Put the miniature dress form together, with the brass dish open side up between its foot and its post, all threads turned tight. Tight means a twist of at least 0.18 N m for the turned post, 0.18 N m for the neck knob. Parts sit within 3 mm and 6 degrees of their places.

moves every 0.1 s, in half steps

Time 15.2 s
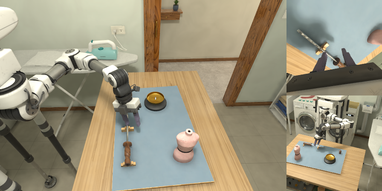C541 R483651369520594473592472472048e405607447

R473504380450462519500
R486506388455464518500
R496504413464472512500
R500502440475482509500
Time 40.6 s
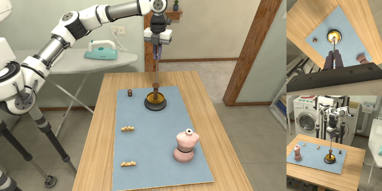C541 R513597424500600500589500454007e425559432

R500502500500626500500
R500502502500626500500
R500502502500626500500
R500502500502628500500
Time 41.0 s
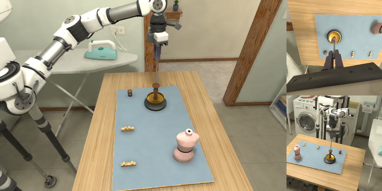C541 R513597424500600500522499402007e426563433

R500502500501628502500
R502502500501628502500
R502502500501626502500
R502502500502626500500e500498498
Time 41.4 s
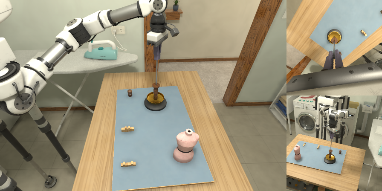C541 R513597424500600499439500421007e427566433

R502502500502626500500
R502502500502628500500
R502502500502628500500
R500502500502628500500e498496500
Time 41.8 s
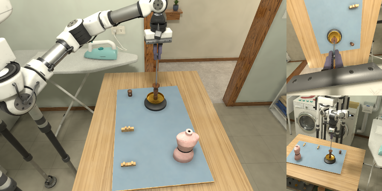C541 R513597424500600500400500495007e428567433

R500502500502626500500e496488499
R500502500502626500500
R502502500502628500500
R500502498502620500512
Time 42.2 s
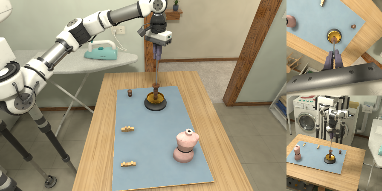C541 R513597424500600500432500573007e428566433

R500502498500580500500
hold
hold
hold
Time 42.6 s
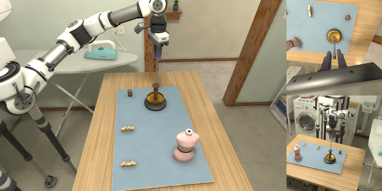C541 R513597424500600500462500592019e428568434

hold
hold
hold
R500500502500452500500
R501500502500404500500
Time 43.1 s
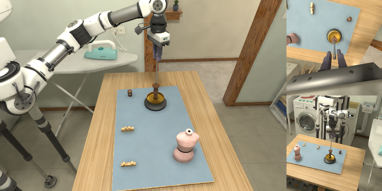C541 R513597424500600500444500583019e428567434

R501498502500376500500
R500498500500374500500
R500498500500372498500
R500500500500372498500
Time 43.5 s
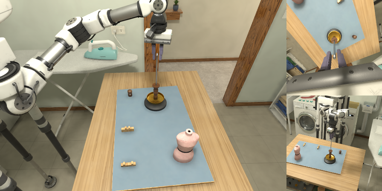C541 R513597424500600500401500511019e427564433

R500500502500374500500
R500500500498374500500
R500500500499372498500
R500500502500372498500
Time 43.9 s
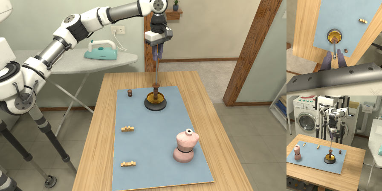C541 R513597424500600500428500431019e426561432

R500500502500374498500
R500500500499374498500e492474492
R498500500498372500500
R498498500498372500500
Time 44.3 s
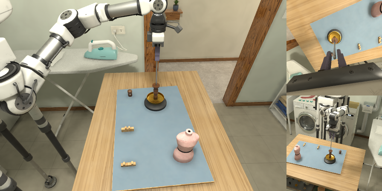C541 R513597424500600500507500400019e424557431

R500498500500374500500e499496498
R500500500500374498500
R500502500500374498500e497502503
R500500500500372498500e501504502
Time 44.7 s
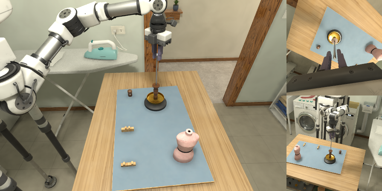C541 R513597424500600500581500441019e424555430

R500500498498372500500
R500500500498374500500e500504500
R500500500498374500500
R498500500500374498500e498494500
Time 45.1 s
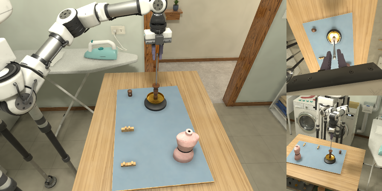C541 R513597424500600500597500524019e424556430

R500500500500372498500e500502502
R500500498500380500481
R500500500498422500500
R500498500500466500500
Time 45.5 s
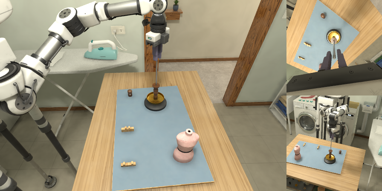C541 R513597424500600500561500579019e424555430

hold
hold
hold
R500502500500510500500
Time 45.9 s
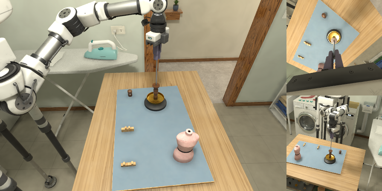C541 R513597424500600500561500580007e424555430

R500502500500550500500
R500502500500594500500
R500502500502620500500
R500502500502628500500
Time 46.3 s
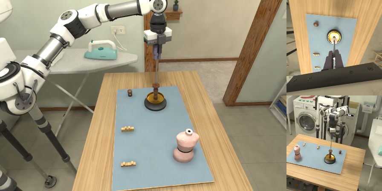C541 R513597424500600500596500529007e425557431

R500502500500628500500
R500502500500628500500
R500502500500628500500
R500502500500628500500
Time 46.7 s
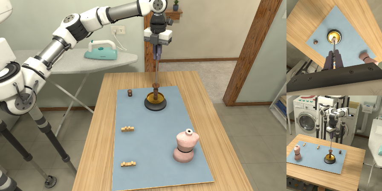C541 R513597424500600500583500445007e426561432

R500502500500628500500
R500502500500628500500
R500502500500628502500
R500502502500628502500
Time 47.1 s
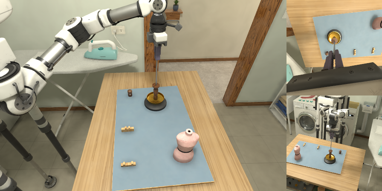C541 R513597424500600500511500401007e427564433

R500504502501628502500
R500502502502626500500e502500500
R500502500502626500500
R500502500502626500500
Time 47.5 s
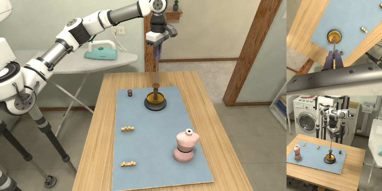C541 R513597424500600499431500427007e427566433

R502504500502628500500
R501502502502628500500e499492498
R501502502502628500500
R501504502502626500500
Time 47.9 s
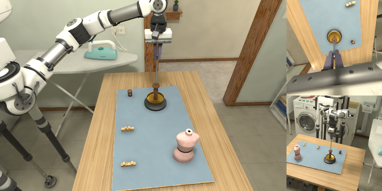C541 R513597424500600499400500507007e427566433

R502504500502626500500
R502504500502626500500e498502501
R502502500502628500500e494486499
R502504500502620500512
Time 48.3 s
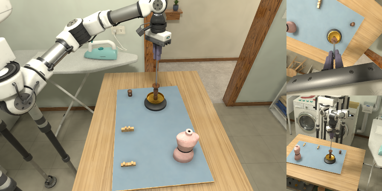C541 R513597424500600500441500580007e427566433

R502502500502578500500
R502502500502534500500
hold
R500500500500500500500
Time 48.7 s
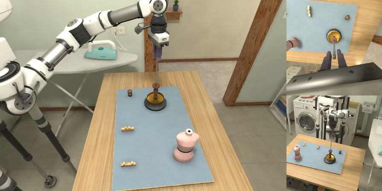C541 R513597424500600500462500593019e427566433

hold
R500500500
hold
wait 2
R500500500500452500500
